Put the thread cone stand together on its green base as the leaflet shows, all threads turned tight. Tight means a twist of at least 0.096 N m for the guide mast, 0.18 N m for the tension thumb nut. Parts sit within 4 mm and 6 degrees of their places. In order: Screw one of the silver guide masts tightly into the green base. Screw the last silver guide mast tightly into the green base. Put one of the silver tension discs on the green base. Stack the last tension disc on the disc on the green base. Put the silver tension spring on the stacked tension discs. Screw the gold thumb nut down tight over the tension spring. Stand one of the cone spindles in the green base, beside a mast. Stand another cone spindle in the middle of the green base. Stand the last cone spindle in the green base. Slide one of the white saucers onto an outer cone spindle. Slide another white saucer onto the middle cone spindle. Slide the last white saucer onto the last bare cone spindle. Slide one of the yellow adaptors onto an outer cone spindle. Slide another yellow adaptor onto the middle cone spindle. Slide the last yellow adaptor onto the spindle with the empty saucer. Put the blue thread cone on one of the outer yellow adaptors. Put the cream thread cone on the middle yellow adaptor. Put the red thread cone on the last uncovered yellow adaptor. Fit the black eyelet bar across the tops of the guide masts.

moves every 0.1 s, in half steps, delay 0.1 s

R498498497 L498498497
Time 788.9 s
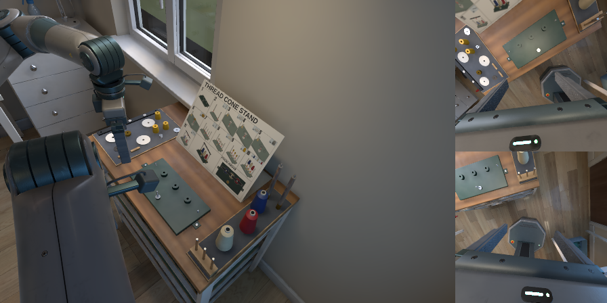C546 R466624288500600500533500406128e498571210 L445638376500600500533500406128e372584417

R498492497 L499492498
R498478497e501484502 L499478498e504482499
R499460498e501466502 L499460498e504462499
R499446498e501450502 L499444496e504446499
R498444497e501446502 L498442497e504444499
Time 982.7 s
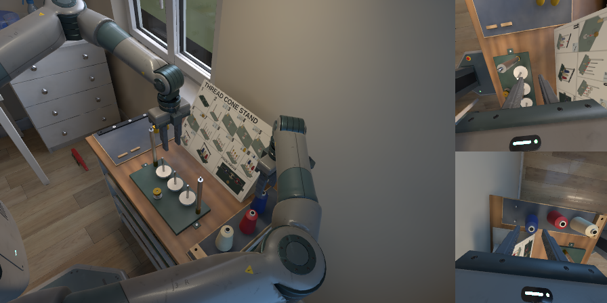C546 R557669365500600501427500432060e539602281 L475666407500600500574500568040e399577438

L464524644e442528526
L444530647e431524526
L433532645
L429534642
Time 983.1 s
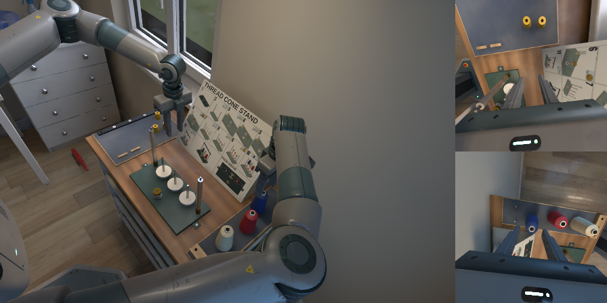C546 R557669365500600501427501432060e539601281 L473670429500600500574500568040e391581442

L427536641
L426538639
L425538637
L425540637
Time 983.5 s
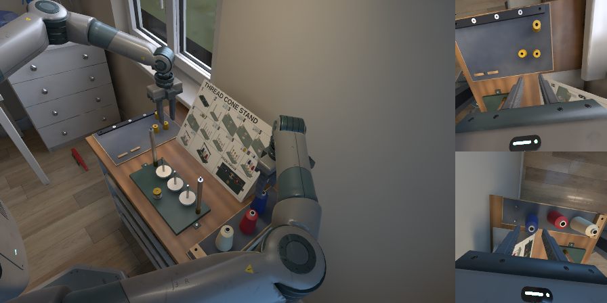C546 R557669365500600501427501432060e539601281 L462676452500600499574500568040e379586446

L426540632e470530506
L435538616
L447536595
L466532563
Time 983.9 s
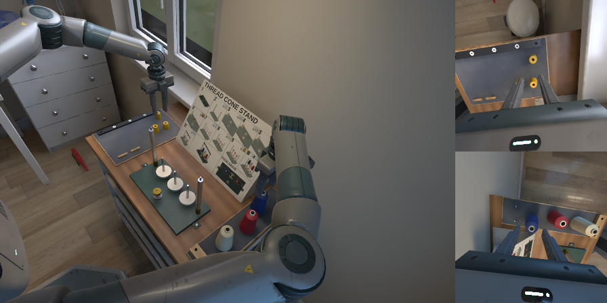C546 R556669365500600500427501432060e539602281 L450683473500600499574500568040e372591447

L478530535
L490522514
hold
hold
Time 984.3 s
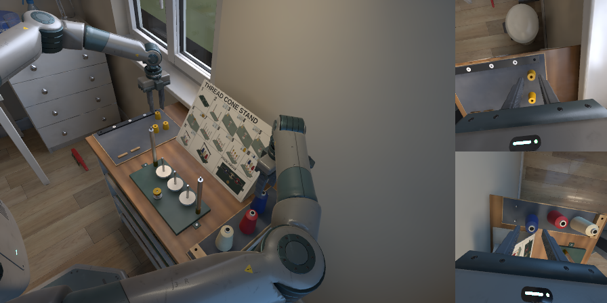C546 R556669365500600500427500432060e539602281 L446688482500600500574500568040e371595447

hold
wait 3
L499496496
L501494494
hold
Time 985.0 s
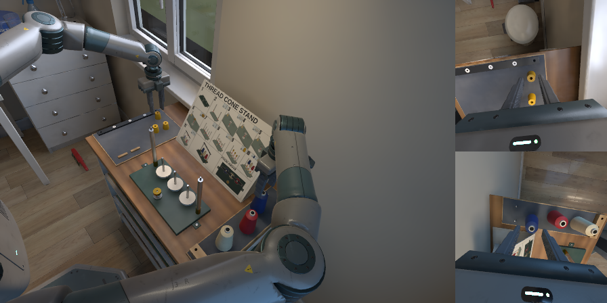C546 R556669365500600500427500432060e539602281 L446688482500600500574500568040e371595447

hold
hold
hold
L499514498
L500530500
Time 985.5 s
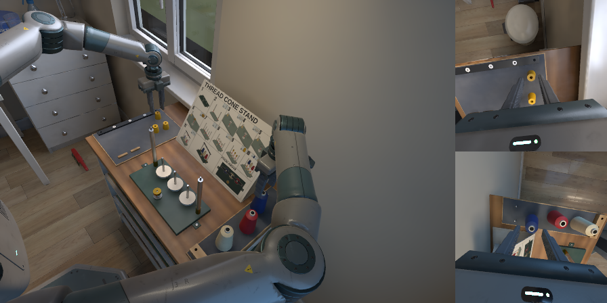C546 R556669365500600500427500432060e539602281 L446688482500600500574500568040e371595447

L499542498
L499542498
L500528497
L499516498
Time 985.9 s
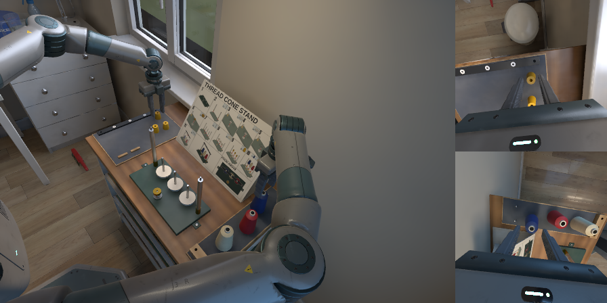C546 R556669365500600500427500432060e539602281 L446694482500600500574500568040e372598447

hold
hold
hold
L500496497500500500460
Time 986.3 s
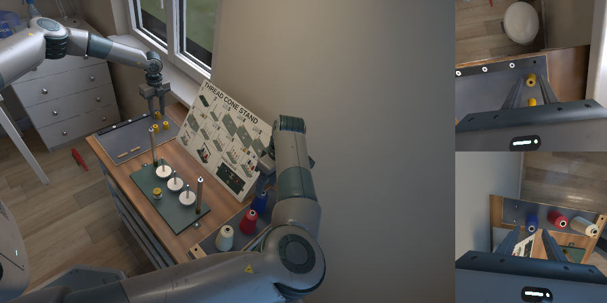C546 R556669365500600500427500432060e539602281 L446696482500600500574500568040e373599447

hold
hold
hold
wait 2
L501476492
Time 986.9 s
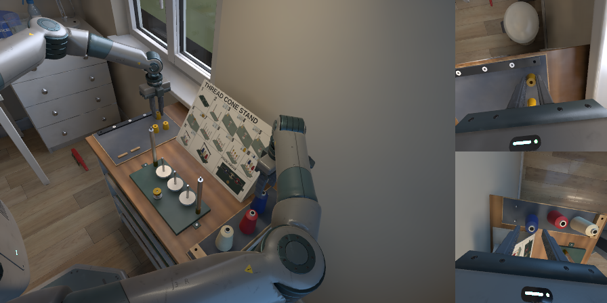C546 R556669365500600500427500432060e539602281 L446696482500600500574500568026e373599447

L505452479
L519428450
L530420418
L544422389e515452497
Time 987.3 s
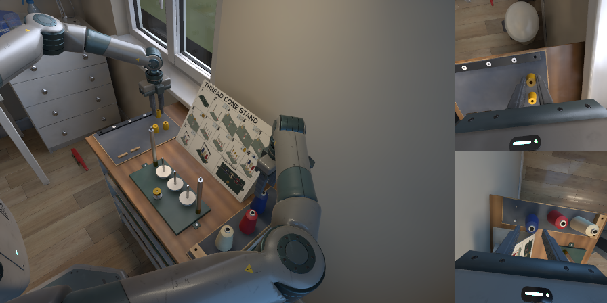C546 R556669365500600500427500432060e539602281 L447691480500600500573500568026e371596447

L552430369e525454494
L557440358e539458493
L558450352e549466490
L558456350e555472488
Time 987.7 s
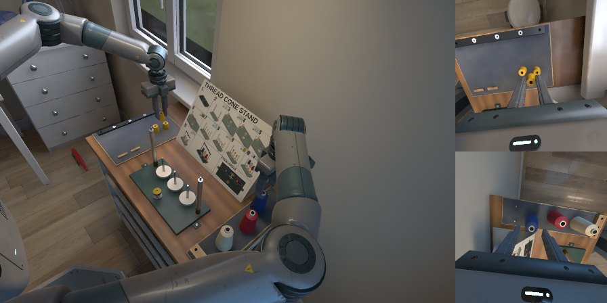C546 R556669365500600500427500432060e539601281 L456678458500600501574499568026e373588447

L557460348e567472485
L559462347
L559466347
L558470345
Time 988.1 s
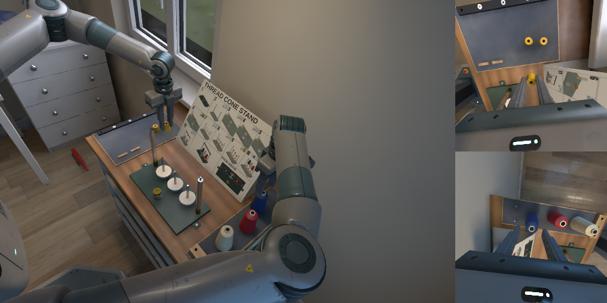C546 R557669365500600500427500432060e539601281 L465672434500600501573499568026e382583445

R499498498 L558474345e598478466
L558476345
L559476347
L559478347
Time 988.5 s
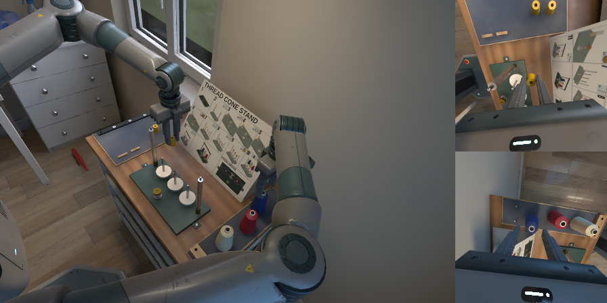C546 R557669365500600500427500432060e539601281 L475668410500600501574500568026e396579440

L559480347
L562482347e614486433
L562486352e612488427
L557494368
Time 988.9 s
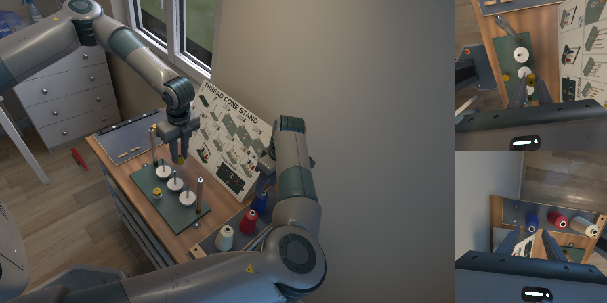C546 R557669365500600500427500432060e539601281 L485665386500600500574500568026e413576431

L547504389
L531518425
L517526459
L506522484
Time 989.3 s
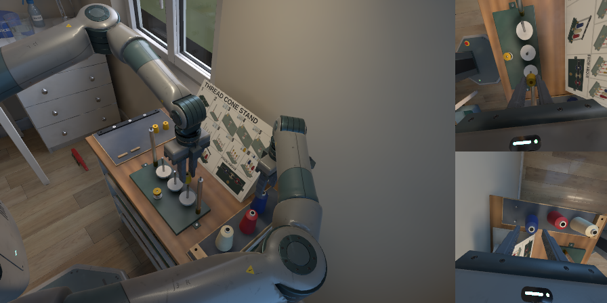C546 R557669365500600501427500432060e539601281 L492666370500600500574500568026e428576421

hold
hold
L497500500
hold
hold
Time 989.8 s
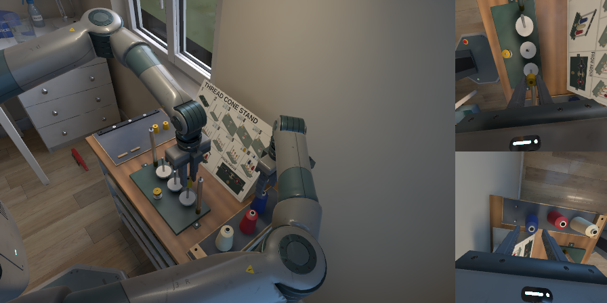C546 R557669365500600501427500432060e539601281 L493669368500600500574500568026e430578420

L497498500
hold
L496498501
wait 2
L496500501
L496504501
L497508502
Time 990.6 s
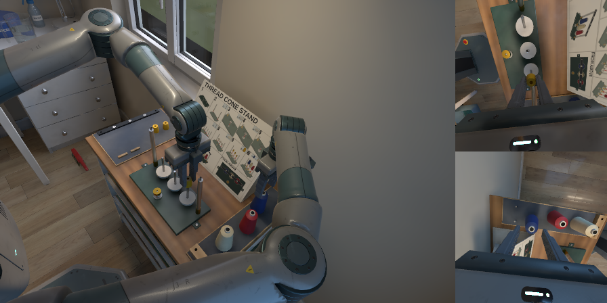C546 R557669365500600501427500432060e539601281 L493669368500600500574500568026e429578420

L498510501
L498512501
L497512500
hold
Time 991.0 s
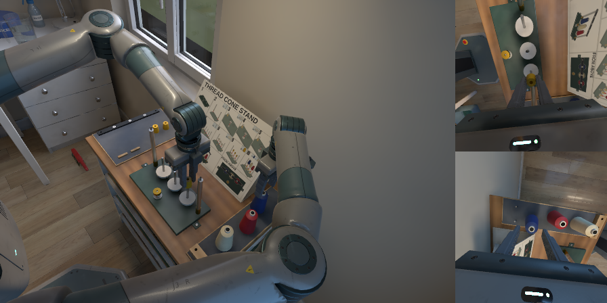C546 R557669365500600501427500432060e539601281 L493670368500600500574500568026e429579420

L497504500
hold
L497500500
hold
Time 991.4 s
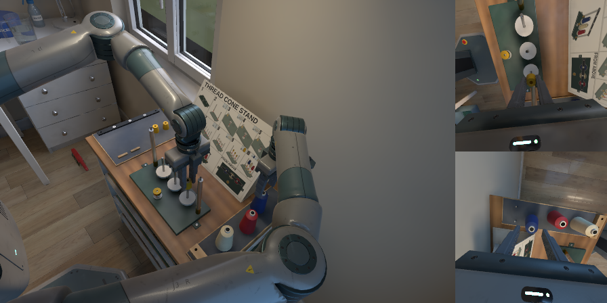C546 R557669365500600501427500432060e539601281 L493672368500600500574500568026e430580420

hold
L497520500
L497542500
L497568500
L500578500
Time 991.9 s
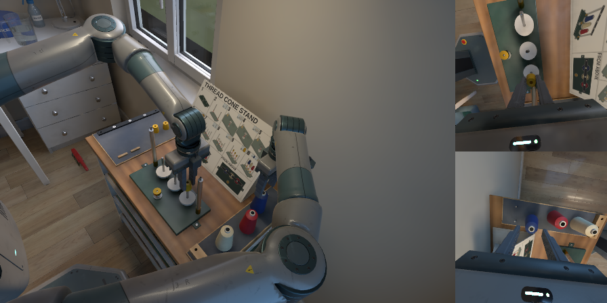C546 R557669365500600501427501432060e539601281 L492676368500600500574500568026e430581420

L499574498e512548496
L497562500e509538496
L497538500
L497520500
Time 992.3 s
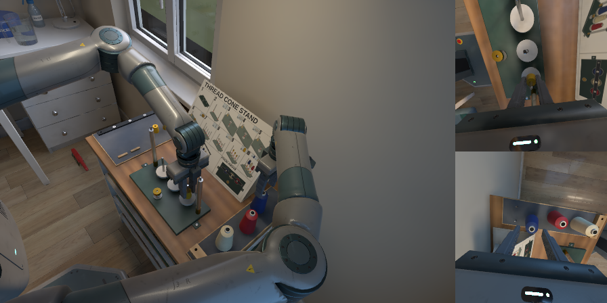C546 R557669365500600501427501432060e539601281 L493687368500600500574500568026e432588420

hold
hold
hold
L497498500500500500514
hold
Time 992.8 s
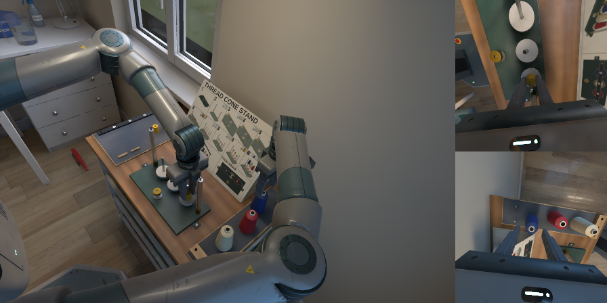C546 R557669365500600501427500432060e539601281 L493689368500600500574500568026e432590419

hold
hold
L497484500
L497460500
L497424502
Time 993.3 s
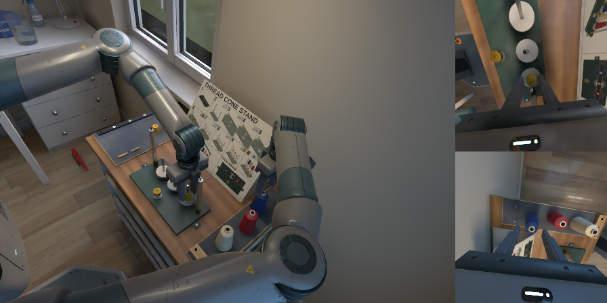C546 R557669365500600501427500432060e539601281 L493689368500600500574500568040e432590419

L492390506
L484368516
L470362531500496500500
L452374553500490500500e429426538
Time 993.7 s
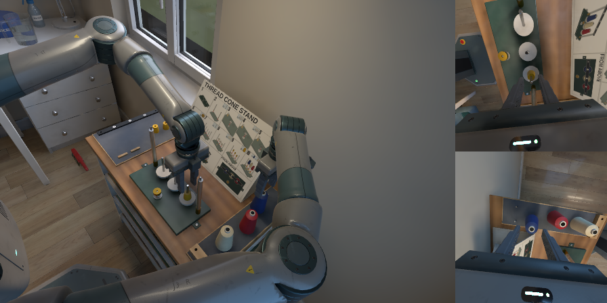C546 R557669365500600501427500432060e539601281 L492675369500600500573500568040e429581421

L436400579500484500500e409438548
L427426605500478500500e395454556
L430448627500476503500
L440464644500472503500
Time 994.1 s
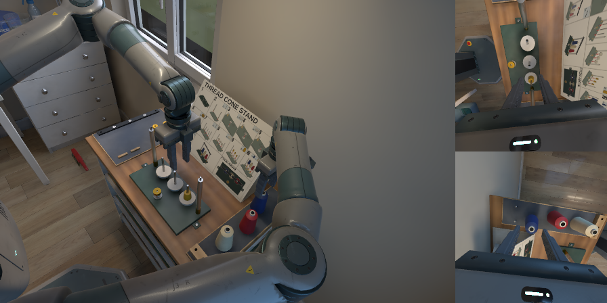C546 R557669365500600501427500432060e539601281 L484657380501600500569499573040e416570428

L449478655500470503500
L451498656500468500500
L447518654500468500500
L439538647502468499500e410534538
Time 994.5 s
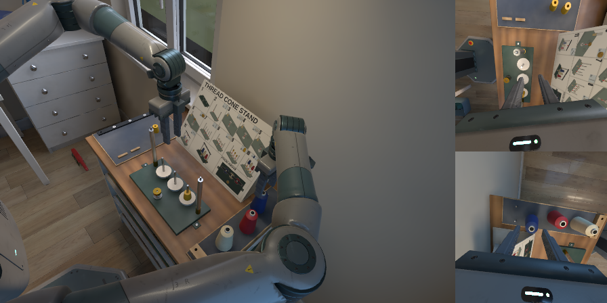C546 R557669365500600501427500432060e539601281 L475653404500600500556500583040e398570437

L433554642503468500500e418538533
L430564634503468500500e420540529
L428572631501470502500e425546525
L426580625500470500500
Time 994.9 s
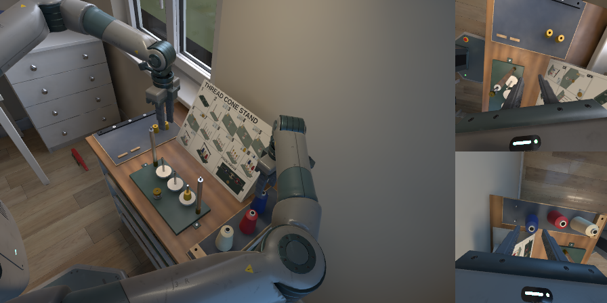C546 R557669365500600501427501432060e539601281 L465660427500600500541500591040e383575443

L426584622502472499500
L429588615503474500500
L436590603503478500500
L450586581501482502500
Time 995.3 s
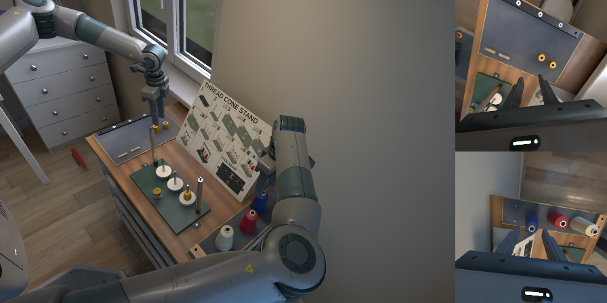C546 R557669365500600501427501432060e539601281 L454674447500600500526500597040e371583447

L466576553
L482554527502494499500
L491530509
hold
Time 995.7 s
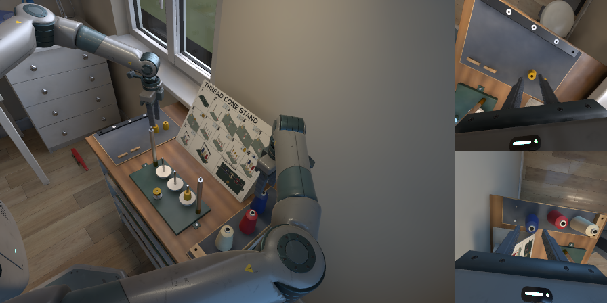C546 R556669365500600500427500432060e539601281 L448687458500600499518501598040e368591448

L499502498
hold
hold
hold
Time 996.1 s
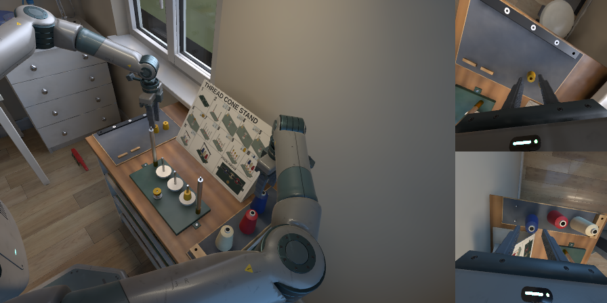C546 R556669365500600500427500432060e539601281 L447688458500600500517500598040e367592448

hold
L499496496
L502496496
L502496496e516494499
Le512498499
hold
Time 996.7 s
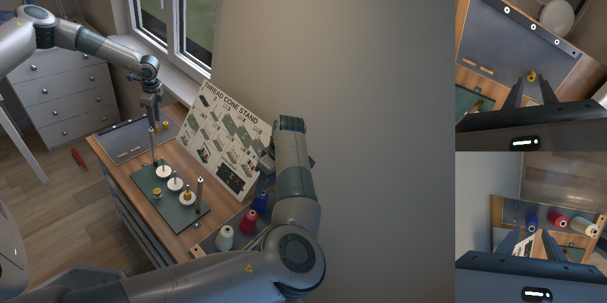C546 R556669365500600500427500432060e539601281 L448688458500600500517500598040e368592448

hold
hold
L499514498
L499528498
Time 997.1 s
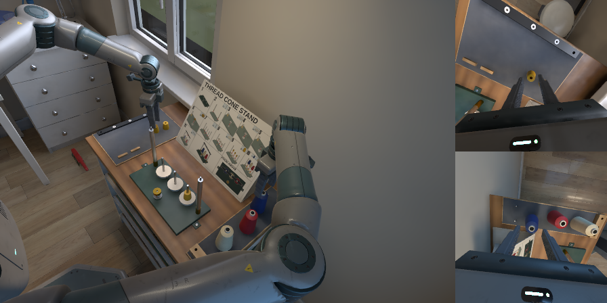C546 R556669365500600500427500432060e539601281 L448688458500600500517500598040e368591448

L499540498
L499540498
L500528497
L500516497
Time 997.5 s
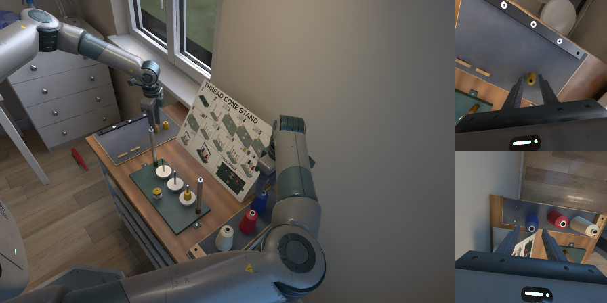C546 R557669365500600500427500432060e539601281 L448694458500600500517500598040e369594448

hold
hold
hold
L498498497500500500460
hold
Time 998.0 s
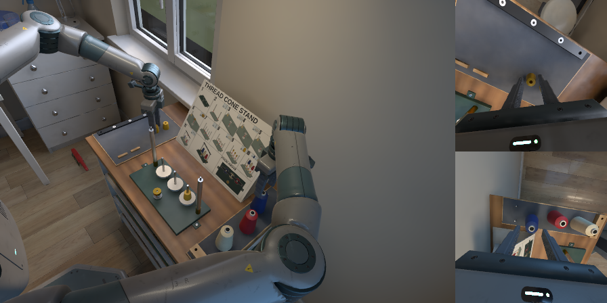C546 R556669365500600500427500432060e539601281 L448696458500600500517500598040e369595448

hold
hold
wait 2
L501472494
L504446488
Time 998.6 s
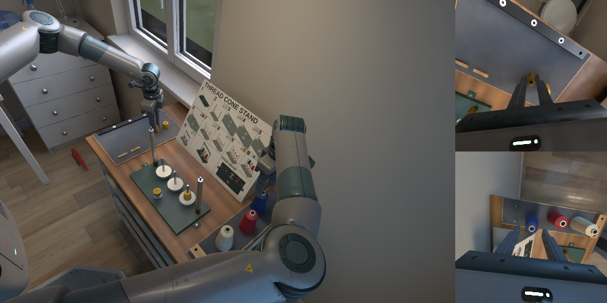C546 R557669365500600500427500432060e539601281 L448696458500600500517500598025e369595448

L514418464e508454497
L524406432e514448495
L537412396e531448493
L550424372
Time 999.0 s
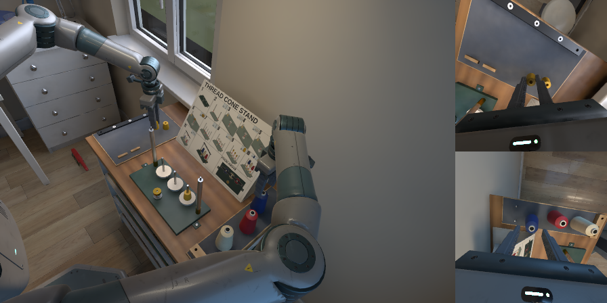C546 R556669365500600500427500432060e539601281 L449686454501600500517500599025e368589447

L563440359
L572450355
L582456355e607470475
L587458356e618470467
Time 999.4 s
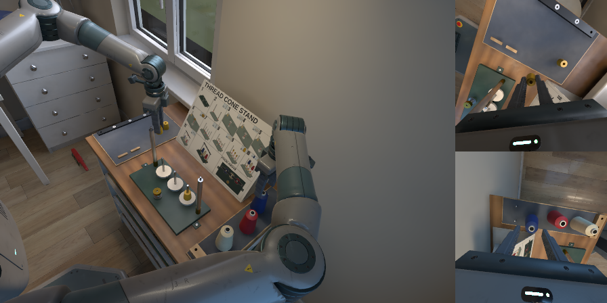C546 R556669365500600500427500432060e539601281 L457676436500600501517499598025e378583446

L587462356e627472458
L582464352e623476453
L568466350e614476450
L553466346
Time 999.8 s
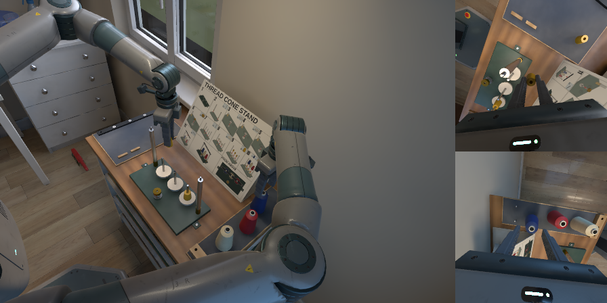C546 R557669365500600500427500432060e539601281 L472670411500600500517500598025e396578440

L533476358
L519490380
L508510417
L503524452
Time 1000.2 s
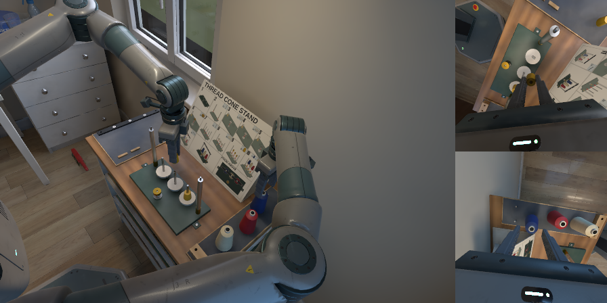C546 R557669365500600501427500432060e539601281 L480665388500600501517499598025e411574432

L500522478
hold
hold
hold
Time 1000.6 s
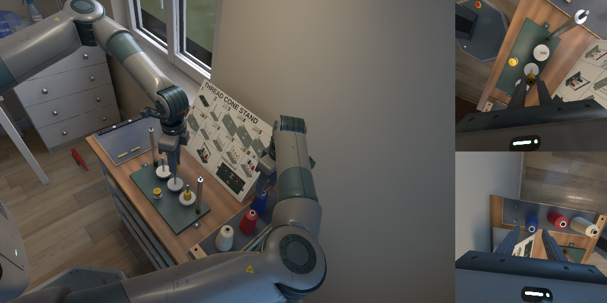C546 R557669365500600501427500432060e539601281 L480669382500600500517500598025e415576430

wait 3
L497500500
L496500501
hold
hold
